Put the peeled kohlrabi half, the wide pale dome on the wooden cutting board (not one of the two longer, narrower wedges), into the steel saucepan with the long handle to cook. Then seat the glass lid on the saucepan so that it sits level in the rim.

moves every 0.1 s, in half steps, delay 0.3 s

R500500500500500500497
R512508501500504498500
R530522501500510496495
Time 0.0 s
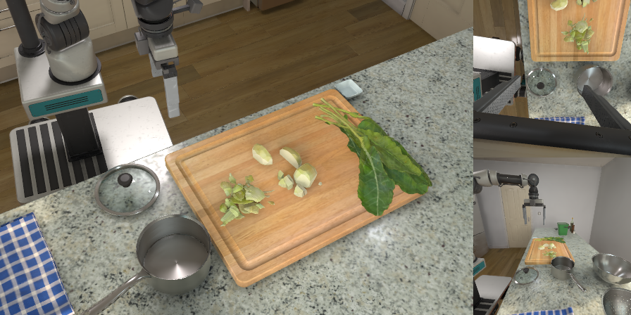C550 R462701461500600500535500406128e403640526

R558540505498520494500
R582556506498528492495
R598566507496532490500
R606572505496536490494
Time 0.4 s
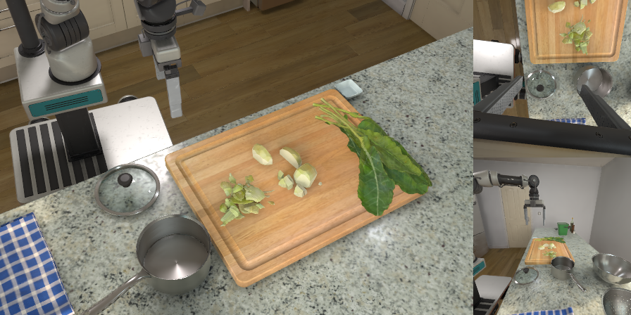C550 R465703461502600500531499405120e404641526

R610572505497536488500
R610574507499538488495
R610574507499536488500
R610574507497538488495
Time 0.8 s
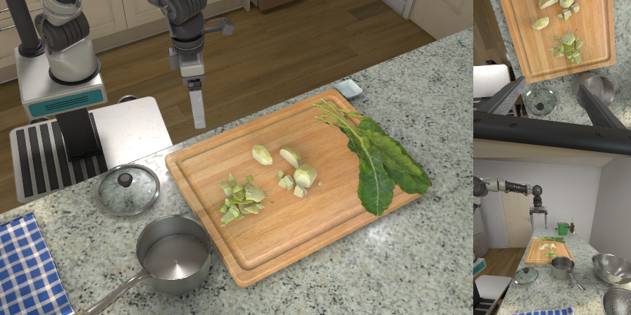C550 R482715462506600497511497401109e411644523

R610572505497536486500
R610572505497536486494
R608572505497536488500
R610574505497538488495
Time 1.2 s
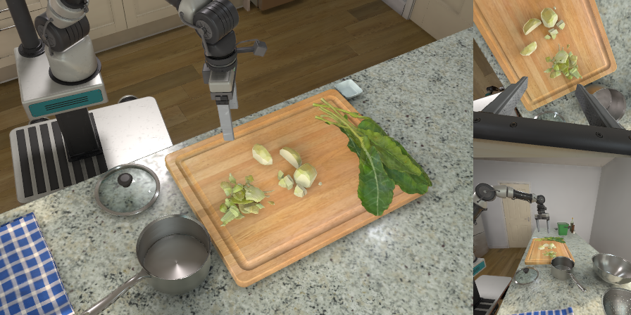C550 R501728463512599494488495401099e422650521

R608574505497538488500
R606576505497536486495
R604578505497536488500
R602582505497536488495
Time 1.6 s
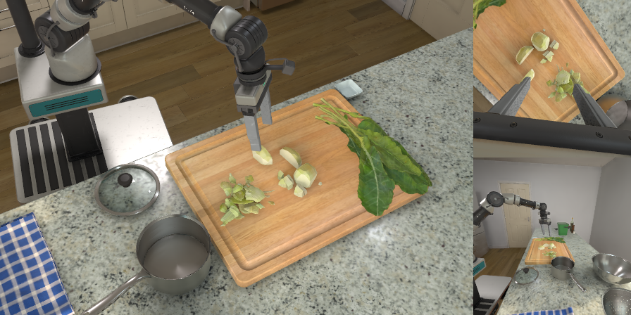C550 R520741464517598489465495406088e434659520

R596584505497536488500
R588584502497534488500
R570572501497530488500
R552558501498522492500
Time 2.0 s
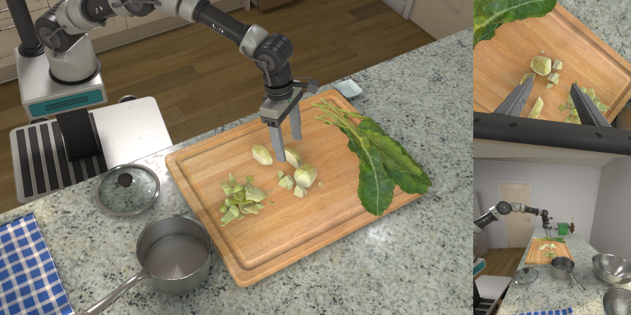C550 R539755465521596483445497416078e447673521

R530536501498514494500
R516518501498506496497
R506504500500502498497
hold
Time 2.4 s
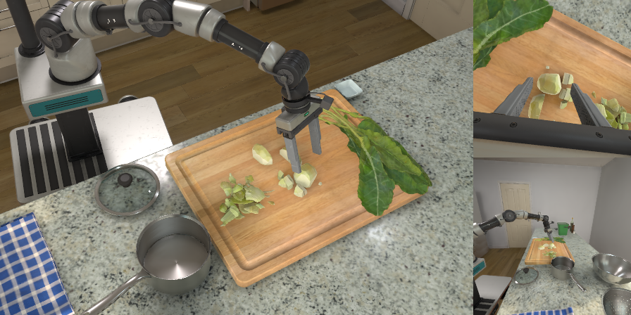C550 R550767465523595478431499427078e456689521

R500500498500500500500
hold
hold
hold
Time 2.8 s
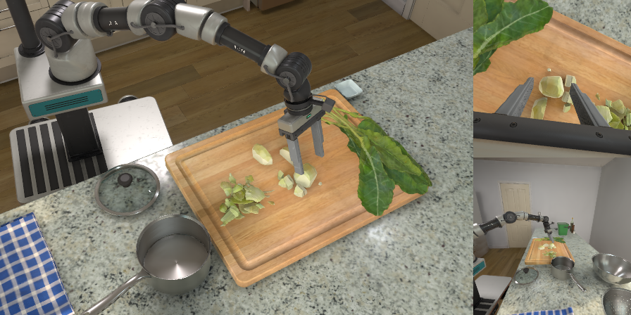C550 R552768465523595478430500428075e457692521

R502516500
R504530500498500498500
R506542500
R506540500498500498500
R504534500
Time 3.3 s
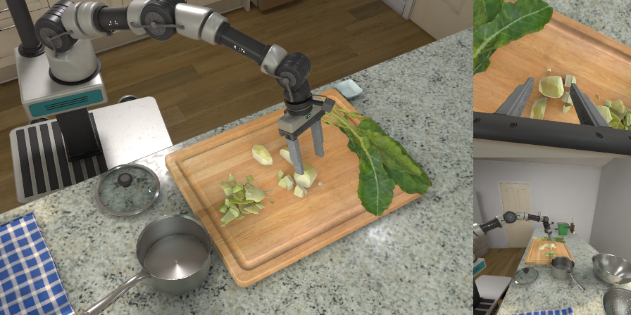C550 R552769465523594477430500428075e457692521

R504528502
R510516508
R519506517
R527500521
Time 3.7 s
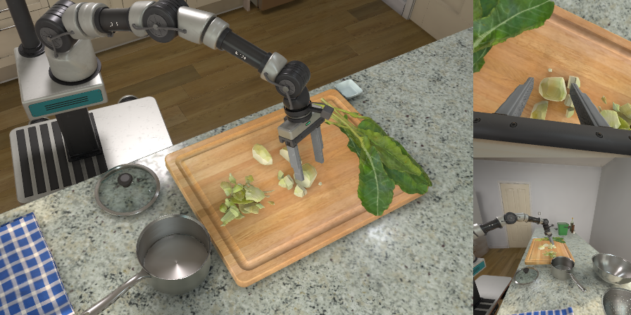C550 R553776465524594476430500428075e458694522

R529500521
R521502515
hold
R502500502
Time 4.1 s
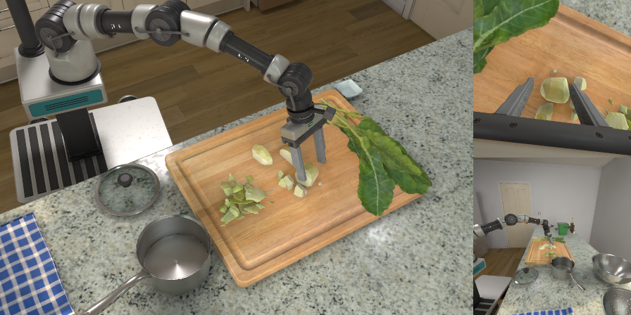C550 R555778468524594476430500429075e460698522

hold
hold
R492506496
R484512491
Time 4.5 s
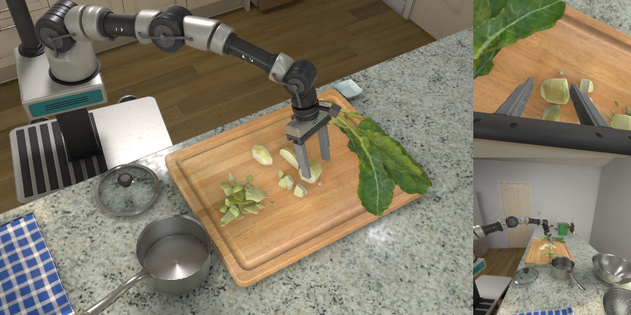C550 R558778469524594476430500429075e461702523

R480516493
R484516499
R490518506
R492518508
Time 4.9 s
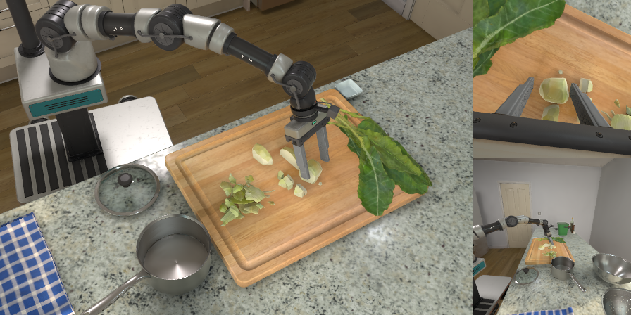C550 R557779469524594476430500428075e461700523

hold
hold
hold
R500500500500500498491
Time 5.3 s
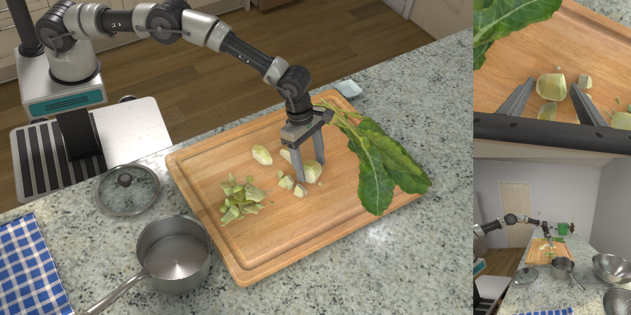C550 R555782469524594476430500428075e460696524

hold
hold
hold
hold
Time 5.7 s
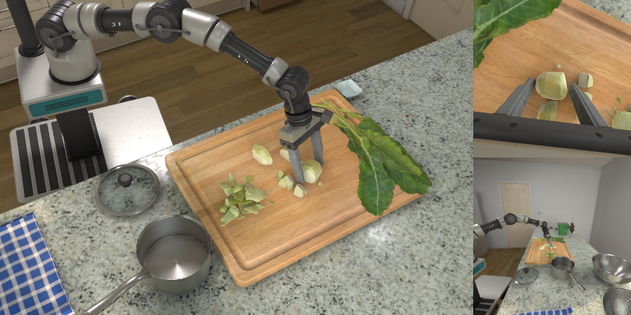C550 R554782469525594476430500428066e460695524

hold
R500500500500500500497
R500500500500500500496
R500500500500500500509
R500500500500500500497
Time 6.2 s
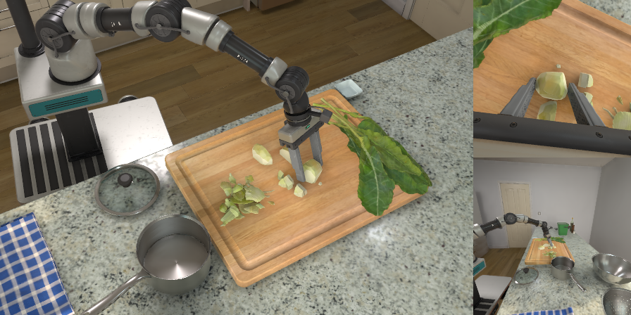C550 R554782469525594476430501428066e460695524

hold
hold
hold
hold
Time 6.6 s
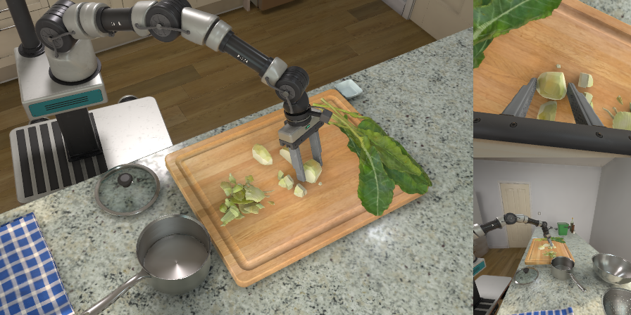C550 R554782469525594476430501428062e460695524

hold
R500480500
R500460498
R492436494
R479428485500504502500
R458432466500506502500
R435442447500508502500
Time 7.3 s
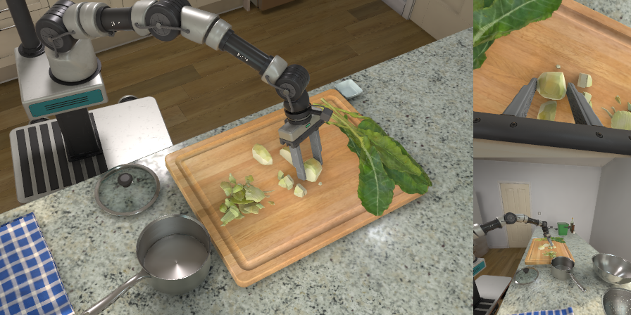C550 R554780469525594476430501428061e459694524

R413458430500510500500
R400472423500510500500
R394482419500510500500
R392486417500508500500
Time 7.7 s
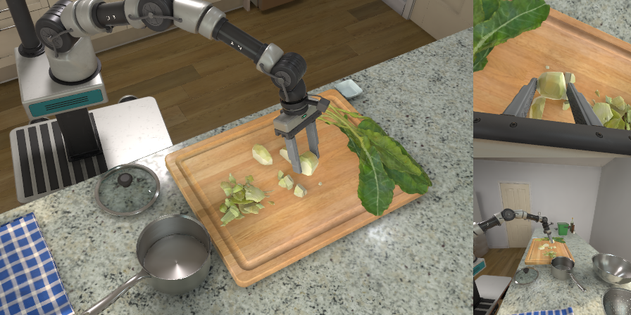C550 R548768464524594475428500430061e455685523

R394486417500508500500
R394486417500508502500
R394486417500510502500
R394486417500510502500
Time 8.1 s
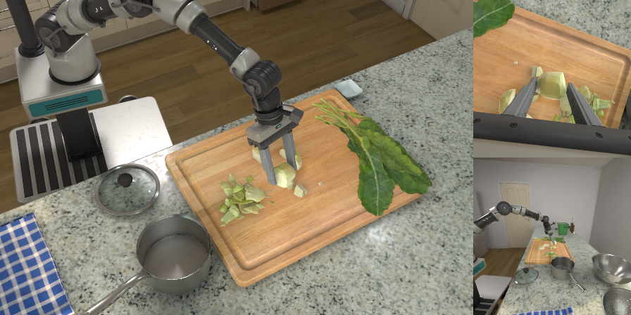C550 R530764450523594474424500435061e446673519

R392488417500510500500
R394490417500510500500
R392494417500510502500
R394498417500508502500
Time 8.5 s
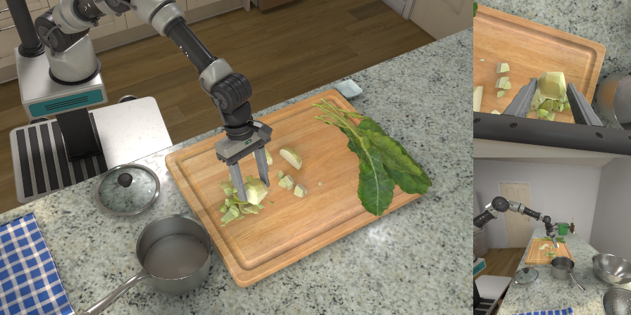C550 R511762436521594473421500439061e437666513

R392504417500508502500
R394506417500508500500
R398508421500510500500
R405510427500508500500
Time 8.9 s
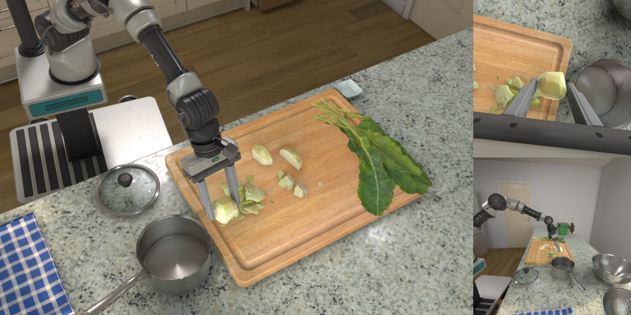C550 R492761421519594472417500444061e429664507

R423510440500508500500
R444508457
R469504476
R487500489
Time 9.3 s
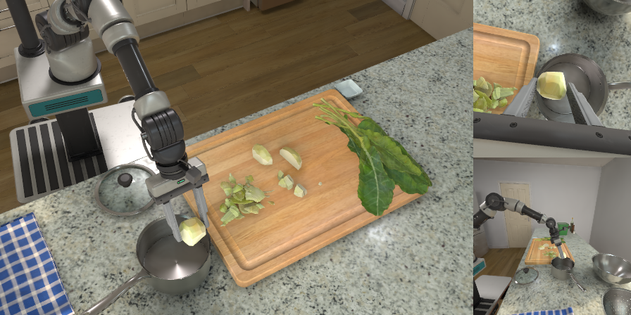C550 R474762407517594471415500448061e422664500

hold
hold
hold
R500520500
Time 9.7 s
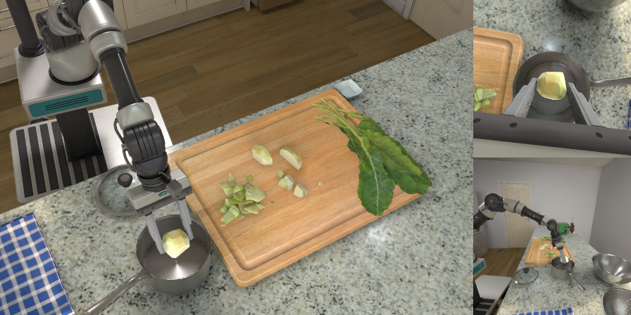C550 R467763401517594471414500450061e419665496

R500542500
R500572502
R500586502
R500590500498502500500
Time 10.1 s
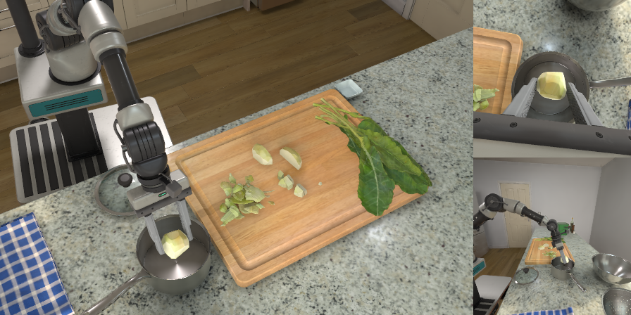C550 R466765401517594471414500450061e419666496

R500582500
R500562500
R500544502
R500530500
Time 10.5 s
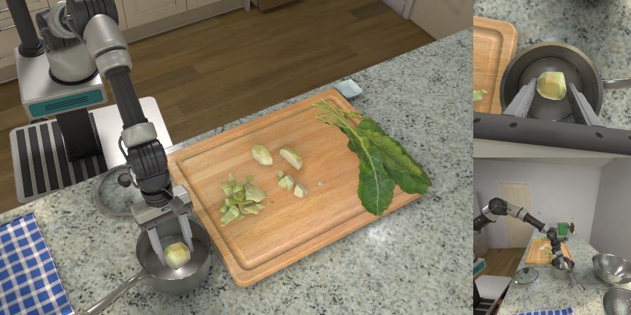C550 R466779401517594470413500450061e421671493

R500526500500500500516
R500516500
hold
hold
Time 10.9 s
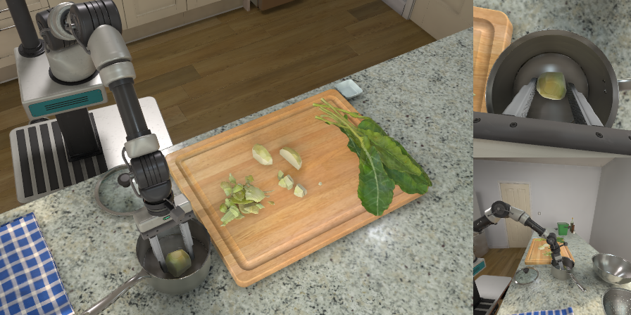C550 R466788401516594470413499451061e423675491

hold
hold
R500478502
R498452502
R498420506502500500500
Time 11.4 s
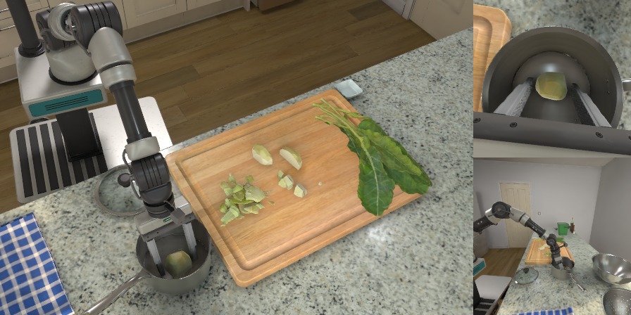C550 R466789401517594470413499451077e423676490

R494398510504500500497
R489386517506500502500
R479384529508500504496
R465404552510500506500
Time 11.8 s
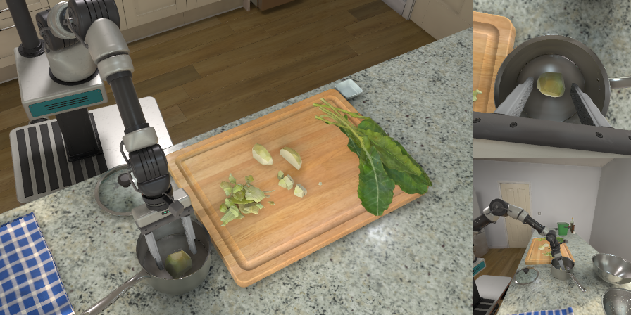C550 R466780402517594470413500450077e422672492

R450430574512500507500
R437462595512500507500
R431486603510500504496
R427502607510498504500e451438560
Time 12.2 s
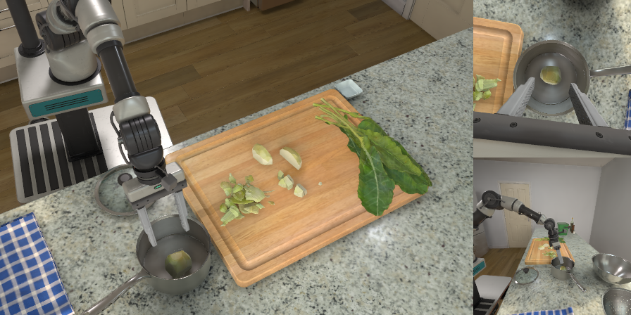C550 R462761408514596474413500450072e418662499

R427506607510500504500e449446558
R427508607510500506500
R429512609510500506497
R431522607510500506500
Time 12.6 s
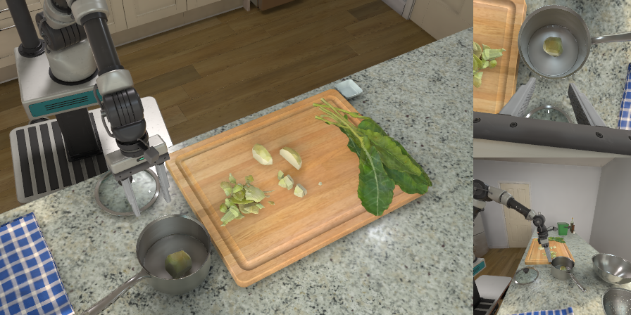C550 R450758426512597480413500450068e410650510

R431536601512500507500
R439550591512500505500
R446560577510500504497
R461556558508500504500
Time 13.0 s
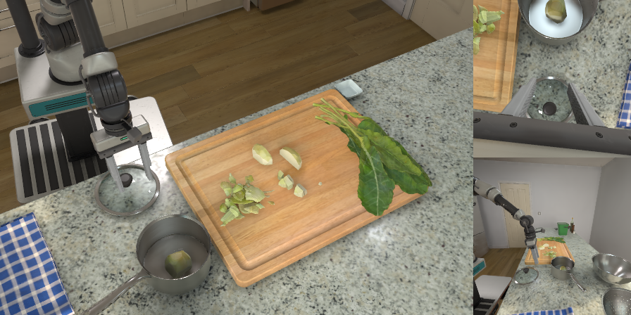C550 R437761445509598485413500450065e402642521

R472544539
R485526521
hold
hold
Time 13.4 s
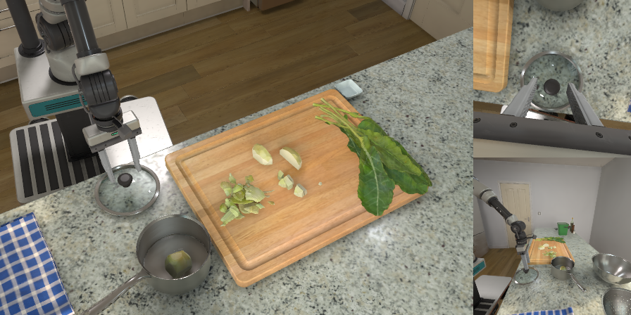C550 R428770458506599490413501450062e399640524

hold
hold
hold
R500514498
R500528498
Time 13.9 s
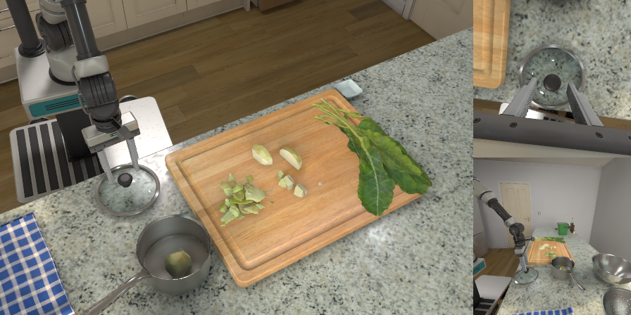C550 R427773460506599491413500450062e399640524

R500536498502500502500
R500534500
R502528500
R500524500
R500516500
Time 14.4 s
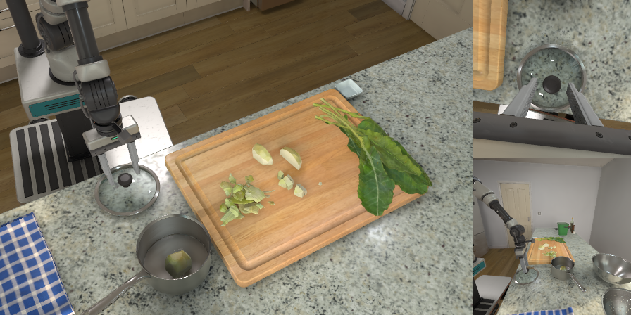C550 R427776459505599491413500450062e401641521

hold
hold
R500500500500500500470
hold
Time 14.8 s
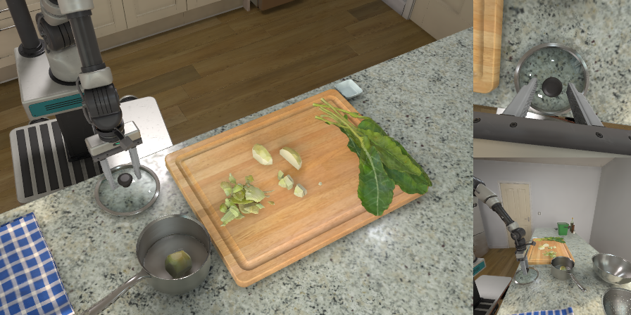C550 R427781459505600492413500450062e403643518

hold
hold
hold
hold
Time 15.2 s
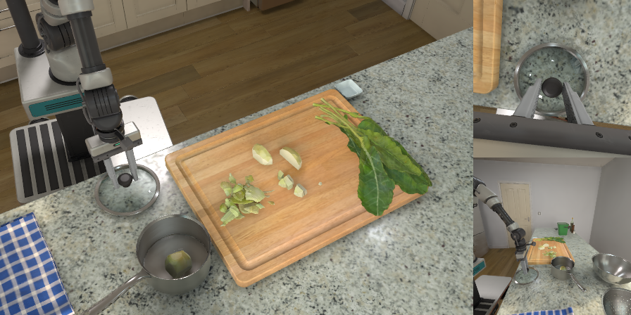C550 R427781459505600492413500450040e403643518

R502478500
R502452496
R506416490498500500500
R511392483
R522382469
R532388454
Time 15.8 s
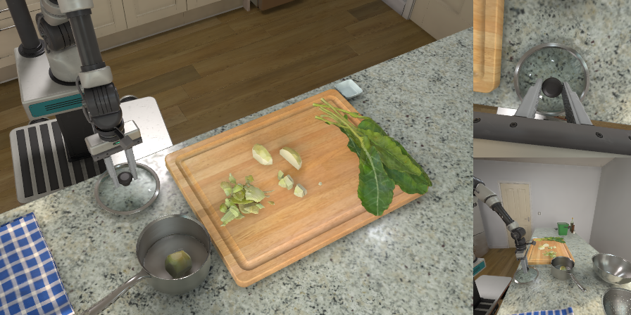C550 R427778459505600492413500450040e402642520

R545410432
R556436415
R567464401
R573484395498500498500
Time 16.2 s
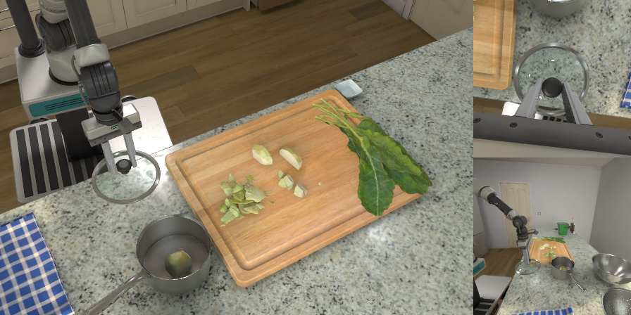C550 R431759454505600491413500450040e398639527

R575496392e550558416
R575500392
R573500391
R573502391
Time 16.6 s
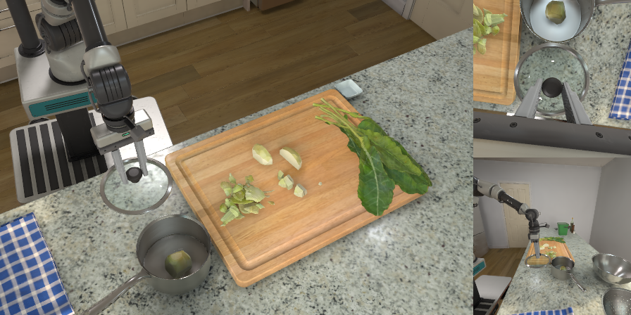C550 R441751438504600492413500450040e406644518

R571508395
R565516403
R552516424
R539514446
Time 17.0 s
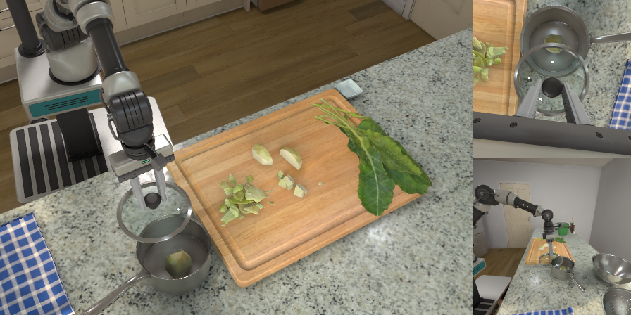C550 R454751419505600492413500450040e415658502

R522506469
hold
hold
hold
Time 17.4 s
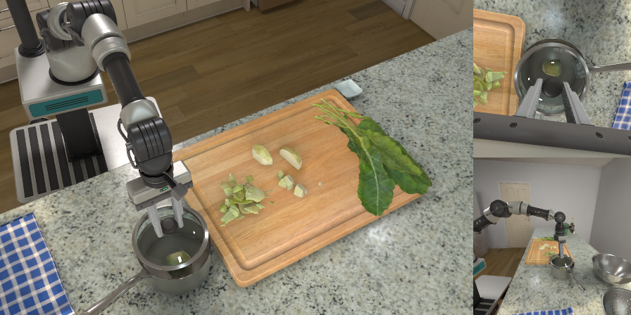C550 R464755405505600492413500450040e421675489

hold
R500504500
R498512500
R498518500
R498518500
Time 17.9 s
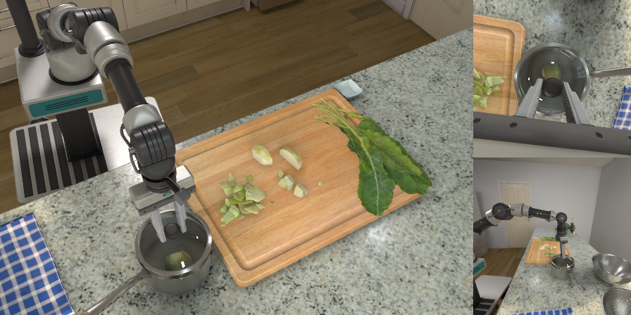C550 R465755403505599491413500450040e421678488

R500514500
R500512500
hold
hold
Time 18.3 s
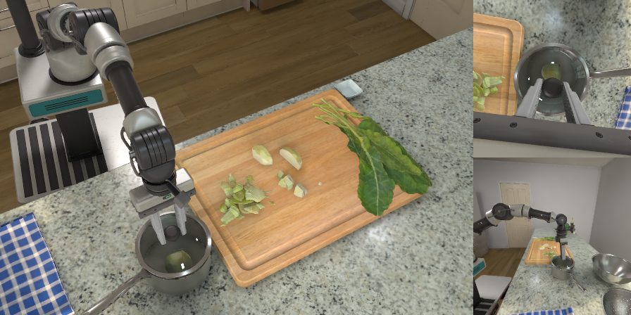C550 R465758403505599491413500450040e422678488

hold
R500504502498500500532
hold
hold
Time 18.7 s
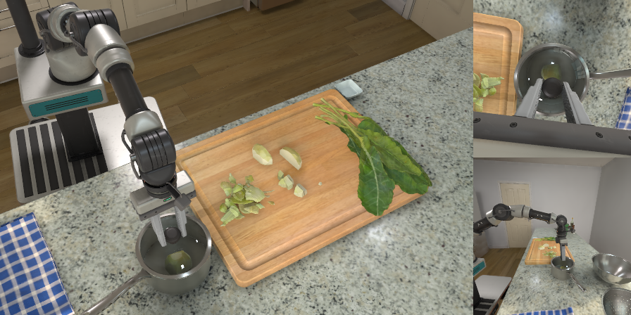C550 R465760403505599491413500450040e422679487

R500500498
R500488500
R498466504
R491438514
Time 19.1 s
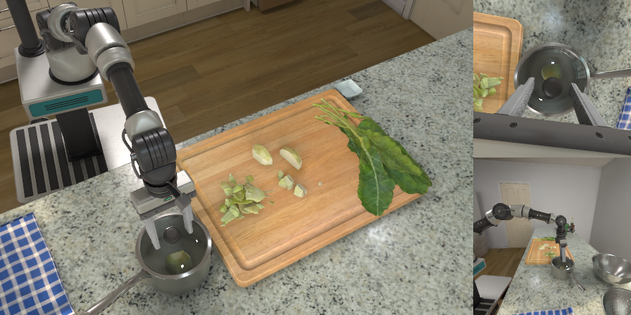C550 R465760403505599490413500450072e422678488

R483414529
R472408549
R463414564
R463432566502500500500
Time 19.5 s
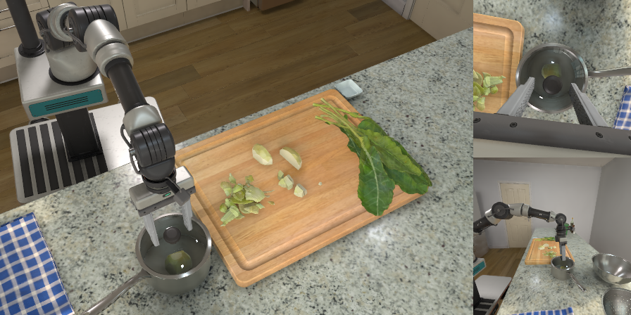C550 R465755404505599490413500450072e421676489

R469450557
R480470537
R489486517
hold
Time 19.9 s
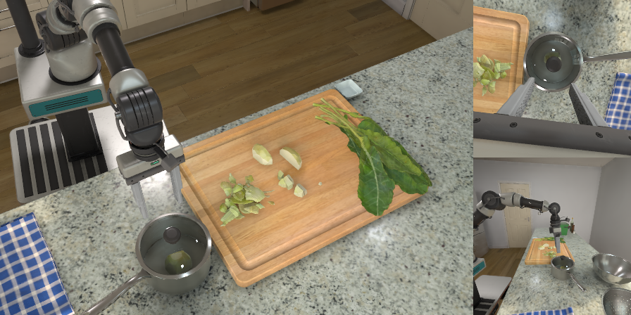C550 R459740414506599490413500450072e416661499

hold
hold
hold
hold
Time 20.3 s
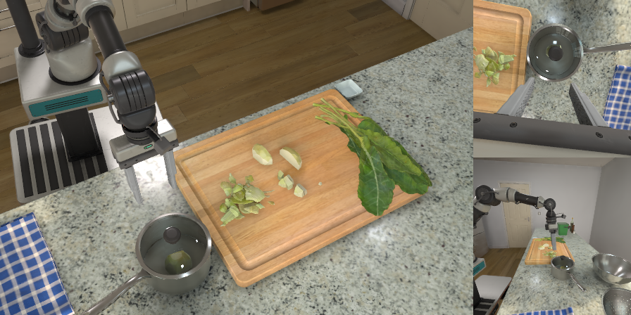C550 R457736418506599490413500450072e414656504

hold
hold
hold
hold
